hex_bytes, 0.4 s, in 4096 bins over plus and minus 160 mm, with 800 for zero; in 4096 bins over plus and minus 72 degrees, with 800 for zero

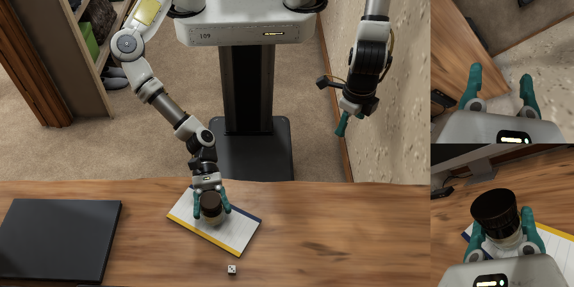R -76 793 451, 15 22 -96, -99 0 -15, 62. L 273 680 616, 0 100 0, 74 0 67, 66. Camera 1590, -7 76 64, 100 9 0

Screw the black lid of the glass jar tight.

7C380080C800800800463800800800800800800145
